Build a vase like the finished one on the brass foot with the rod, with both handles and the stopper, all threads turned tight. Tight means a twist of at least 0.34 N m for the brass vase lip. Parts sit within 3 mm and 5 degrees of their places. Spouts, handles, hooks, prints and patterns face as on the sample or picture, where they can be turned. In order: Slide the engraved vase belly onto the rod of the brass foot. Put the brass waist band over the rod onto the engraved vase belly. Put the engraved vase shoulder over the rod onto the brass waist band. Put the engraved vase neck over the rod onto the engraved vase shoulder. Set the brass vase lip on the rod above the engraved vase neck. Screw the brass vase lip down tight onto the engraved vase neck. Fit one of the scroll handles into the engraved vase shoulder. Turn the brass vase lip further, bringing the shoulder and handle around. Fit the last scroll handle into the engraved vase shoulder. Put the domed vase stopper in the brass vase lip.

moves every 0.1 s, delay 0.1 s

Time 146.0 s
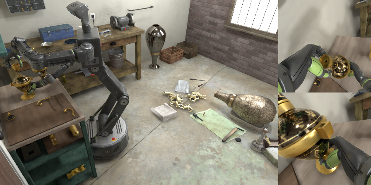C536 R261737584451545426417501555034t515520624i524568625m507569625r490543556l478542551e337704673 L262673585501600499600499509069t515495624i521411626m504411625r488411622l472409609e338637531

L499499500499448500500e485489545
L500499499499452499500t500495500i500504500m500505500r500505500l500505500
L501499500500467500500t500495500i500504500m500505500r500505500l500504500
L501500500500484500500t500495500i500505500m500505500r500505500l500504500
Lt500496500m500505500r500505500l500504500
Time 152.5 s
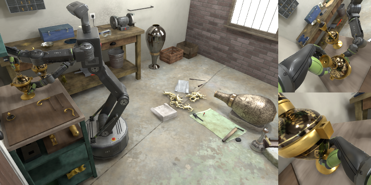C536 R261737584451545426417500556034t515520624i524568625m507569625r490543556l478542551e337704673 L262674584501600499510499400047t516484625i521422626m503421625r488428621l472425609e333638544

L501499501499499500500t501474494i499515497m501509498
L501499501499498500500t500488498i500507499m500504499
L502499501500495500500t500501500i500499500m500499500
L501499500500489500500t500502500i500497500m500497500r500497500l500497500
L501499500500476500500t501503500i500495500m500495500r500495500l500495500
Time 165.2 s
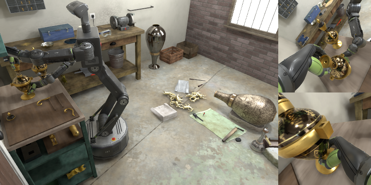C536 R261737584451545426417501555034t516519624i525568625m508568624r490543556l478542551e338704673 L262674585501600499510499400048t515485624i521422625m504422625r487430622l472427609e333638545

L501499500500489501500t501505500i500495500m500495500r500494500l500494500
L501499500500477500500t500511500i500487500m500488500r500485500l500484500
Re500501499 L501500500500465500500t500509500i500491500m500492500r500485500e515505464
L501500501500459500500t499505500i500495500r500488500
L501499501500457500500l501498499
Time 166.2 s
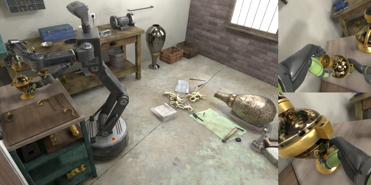C536 R261737584451545426417501555034t516520624i525568625m508568624r490543556l478542551e338704673 L262674585501600499595498469069t515495624i521411625m504411625r487411622l473412610e341636526

L499498501500448501500
L499499501500448500500t500495500i500505500m500505500r500504500l499501500
L499499500500447500500r500505500l499502500e484492545
L500499500499450499500t500495500i500505500m500505500l499501499
L501499500499464499500t500496500i500505500m500505500r500505500l499498499
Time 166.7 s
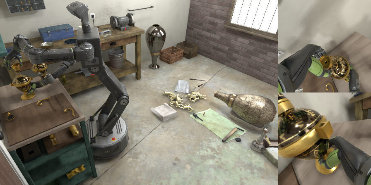C536 R261737584451545426417501555034t516519624i525568625m508568624r490543556l478542551e337704673 L261674585500600500581500559062t515492624i521415625m504415626r487414622l473416611e334632542

L502500500499482499500t500496500i500505500m500505500r500505500l499497498
L502500499500494500500t500496500i500505500m500505500r500505500l499497498
Lt500496500i500505500m500505500r500505500l499492498
L501499499500502500500t500496500i500505500m500505500r500505500
L501499500500506499500t499500500i500501500m500501500r500506500
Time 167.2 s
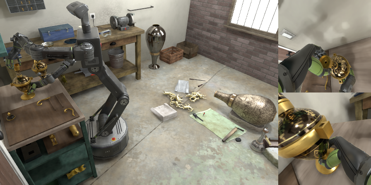C536 R261737584451545426417501555034t516519624i525568625m508568624r490543556l478542551e337705673 L261674585500600499556501583051t515487624i521422625m504421626r487421622l473416611e331632553

L502499501500522499500t500483498i499507499m500504499
L502500501500541500500t502466492i499516497m501508498l500501500e511502459
L503499500501551500500t504454484i499525494m501513496
L503499499501553500500m501514496l500502501
L502499499501554500500t503455483i499528492m501517495r500503500l500503501e515509465
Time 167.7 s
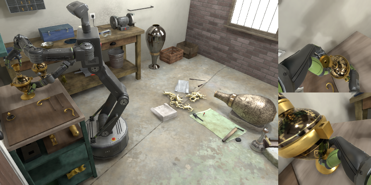C536 R261737584451545426417501555034t516519624i525568625m508568624r490543556l478542551e338704673 L261674585501600498590500544046t516483624i521423625m504422626r487427622l472411609e335633539

Re500502499 L501499500501551500500
L501499500500534500500l500501500
L500499499500514500500t502456483
hold
hold
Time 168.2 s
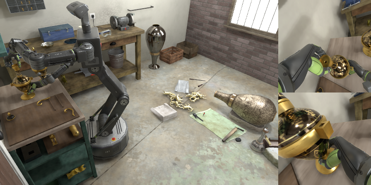C536 R261737584451545426417501556034t516519624i525568625m508568624r490543556l478542551e338705673 L262674585501600498597499475046t517483624i520423625m504422626r487429622l472414610e340636527

L500499500501505500500l500501500
L501499500501513500500
L501499499500527500500
L501499499500539500500t501456483r501506498l500501500
L501499499500544500500
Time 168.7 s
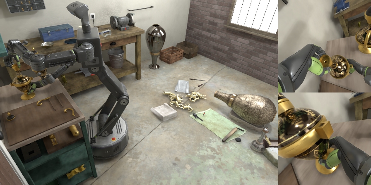C536 R261737584451545426417501556034t516519624i525568625m508568624r490543556l478542551e338705673 L262674585501600499589499455046t517483624i520423625m504422626r487429622l472414610e341638526

L501499499500545500500
L501499500500543500500
L501499500500539500500
L500499500500536500500
L501499500500525500500
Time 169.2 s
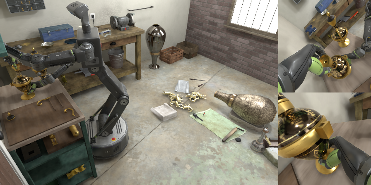C536 R261737584451545426417501556034t516520624i525568625m508568624r490543556l478542551e338705673 L262674585501600499532498405046t517483624i520423625m504422625r487431621l472415610e336641537

L501499501500511500500
Lt500455483r500503500l500501500
hold
Lt499460487i500526494m501515496
Lt499481496i500512498m500507498r500501499
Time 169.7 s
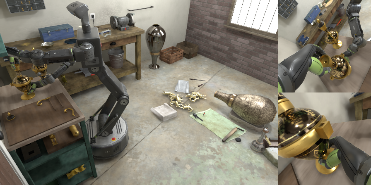C536 R261737584451545426417501556034t516520624i525568625m508568624r490543556l478542551e338705673 L262674584501600499510499400046t517483624i520423625m504422625r487431622l472416610e332638546

L501498500t500501500i500499500m500499500r500500499l500499500
L501498500500496500500t500502500i499497500m500497500r500497500l500497500
L501498500500491500500t500504500i499495500m500496500r500495500
L501499501500480500500t500513499i499488500m500488500r500482500l500491498
L501500501499468500500t499513499i500487500m500490500r500483500l501492498e513505465
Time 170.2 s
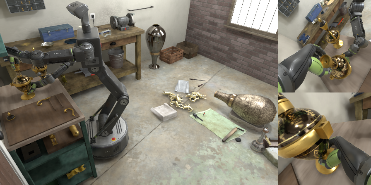C536 R261737584451545426417501556034t516519624i525568625m508568624r490543556l478542551e338705673 L262674584501600499516499401052t517487625i521419626m504419626r487429621l472414610e333639543

L502500501500461500500t499507500i500495500m500495500r500487500
L502499501500458500500t499500500l500501500
L501499502501456500500l500502501
L500499503501455500500i501501500
L500500502500454500500e499497501
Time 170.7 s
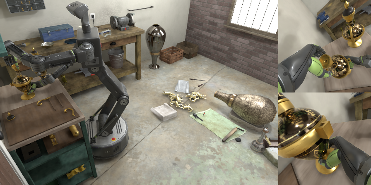C536 R261737584451545426417501556034t516520624i525568625m508568624r490543556l478542551e338705673 L262674585501600498576498435070t515496624i520411626m504411626r487411622l473410609e340640527

L499499501500453500500
L499499502500450500500
L499498501500449500500
L499499501500448500500t500498501m500501500r500501500l500501500e485485535
L499500500499447500500t500494501i500504500m500505500r500505500l500505501
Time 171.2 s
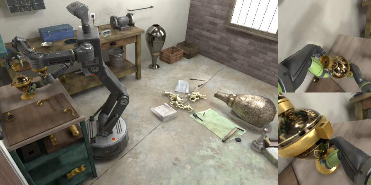C536 R261737584451545426417501556034t516519624i525568625m508568624r490543556l478542551e338705673 L261674585501600499598499518070t515496624i521411626m504411626r487411622l473409609e337636533

L499498499499447500500t500494500l500505500
L501500500500459499500t500497500i500504500m500505500r500505500l500505500
L502499500500477500500t499498500i500504500m500505500r500505500l500504500
L502500499500491500500t499496500i500504500m500505500r500505500l500505500
Rm498480491 Lt500497500i500504500m500506500r500505500l500505500
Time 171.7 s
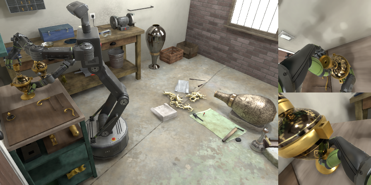C536 R261737584451545425417501555034t516519624i525568625m508568624r490543556l478542551e338704673 L261674585500600499558501582059t515490625i521416626m504417626r487418622l473416609e331633552

L501500500500502499500t500497500i500505500m500506500r500505500l500505500
L501499500500504499500t500501500i500505500m500506500r500505500l500505500
L501499500500515500500i500505500m500501500r500505500l500505500e502497487
L502499501500531500500i500506500m500500499r500505500l500505500
L503499501500542500500t500489499i500505499m501505498l500502500
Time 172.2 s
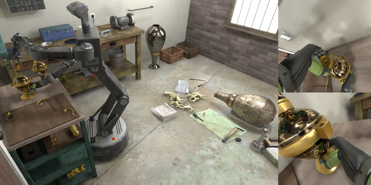C536 R261737584451545425417501555034t516519624i525568625m508568624r490543556l478542551e338705673 L260674585501600499564501577051t515489625i521423626m503422626r487425622l473424609e332632550

L502499501501546500500t502471494i499514497m501510497l500501500
L502499501501546500500t504456486i499523494m501514496e515505463
L502499501501546500500t504455484i499526493m500515496
L502498501500546500500t503455484i499528493m500518496r500502500l500502500
L502498500500545500500i499528492
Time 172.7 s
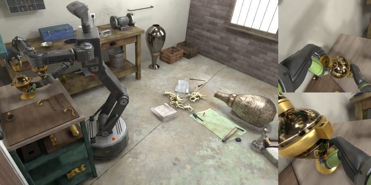C536 R261737584451545426417501556034t516519624i525568625m508568624r490543556l478542551e338704673 L261674585501600499600499505046t516484624i521423625m504423625r487429622l473427609e338635530

L501498500501534501500m501518495
L501498500501516501500
Lt502459486i500526493m502517495r500501500
Lt501467491i500522495m501515496
Lt501468491i499521495m501514496
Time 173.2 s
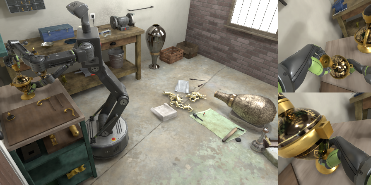C536 R261737584451545426417501556034t516519624i525568625m508568624r490543556l478542551e338704673 L262674585501600499591499458046t516484624i521423625m503423626r487430622l473429609e341639526

Lt502464489i499523494m501515496
Lt501468491i499521495m501514496
hold
L502498501
hold
Lt502465490i499522495m501515496
Lt503461488i499524494m501516496
L501497500500502500500t504455484i499528493m501518495
L502497500500507500500i499528492
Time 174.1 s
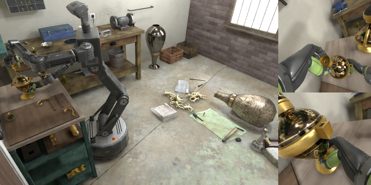C536 R261737584451545426417501556034t516519624i525568625m508568624r490543556l478542551e338704673 L262674585501600499591499459046t515484624i521423625m504423626r487431622l473429609e341639526

L502497501500514500500
L502497500500526499500m500519494
L503497500500537499500
L503498500500541500500
L503498500500541500500r501507498
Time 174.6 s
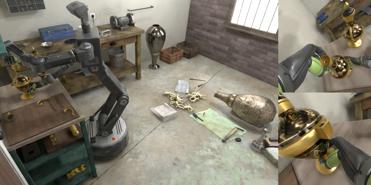C536 R261737584451545426417501556034t516519624i525568625m508568624r490543556l478542551e338704673 L262674585501600499565498424046t515484624i522423626m503423626r487431622l473429609e340641528

L502498500500540500500
L502498500500537500500
L502497500500525500500r500502500
L503497500500511501500
hold
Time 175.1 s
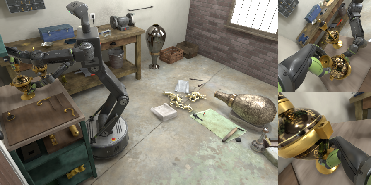C536 R261737584451545426417501555034t516519624i525568625m508568624r490543556l478542551e338704673 L262674585502600499511499401046t515485624i522424625m503423626r487433621l473429609e333639544

Lt504454483r501500500
Lt504458487i499525493m501516495
L502497500t501480496i499511498m501507498r500501500
L502497500500499500500t500501500i500499500m500499500r499500500
L502497500500496500500t500503500i500497500m500498500r499498500l500497500
L502497500500491500500t500504500i500496500m500496500r500495500l500495500
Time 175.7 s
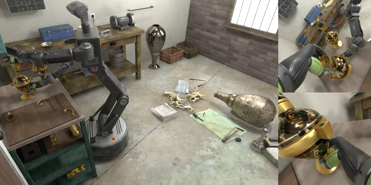C536 R261737584451545426417501555034t516519624i525568625m508568624r490543556l478542551e338704673 L262674585501600499510499401050t514487624i521422626m503422626r487431622l473429609e333639545

L501498499499479500500t501512499i500488500m500488500r500481500l500483500e508504475
L500501500499466500500m500487500r501482500l500484500
L500501500500459500500t500506500i500494500m501494500r501486499
L501500501500457500500t500500501m501500499l500496499
L500499502500455500500t500498501
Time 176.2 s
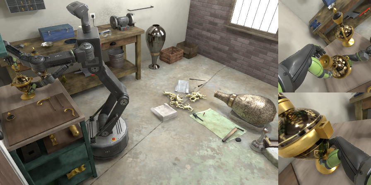C536 R261737584451545426417501556034t516520624i525568625m508568624r490543556l478542551e338704673 L262674584501600498559498419072t515498624i521411626m504410626r487412622l472410609e338641531

L500499502500455500500t500498500
L500499502501454500500e499497500
L499499501500453500500
L499500501500450500500
L499499501500448501500
